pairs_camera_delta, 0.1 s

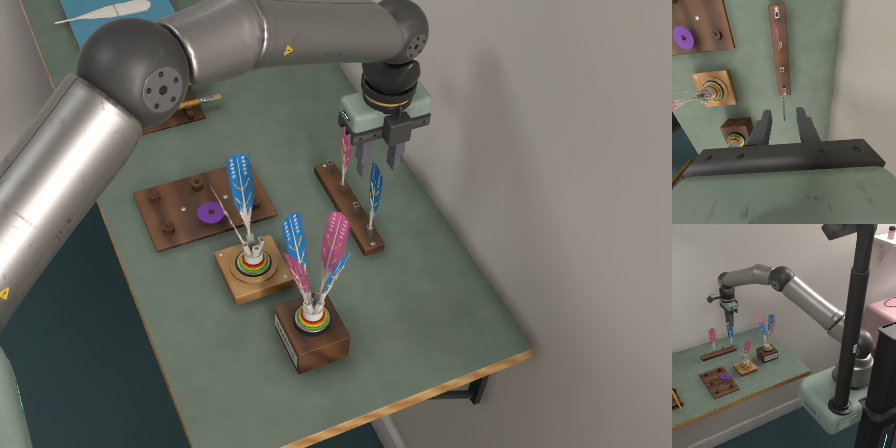R 58 -83 1232, -6 65 76, 91 -28 31, 35. Camera 1873, 5 -65 -76

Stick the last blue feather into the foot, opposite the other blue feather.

position x=-1 y=+10 z=+12 rotation rx=+0.1 ry=+0.1 rz=-0.2
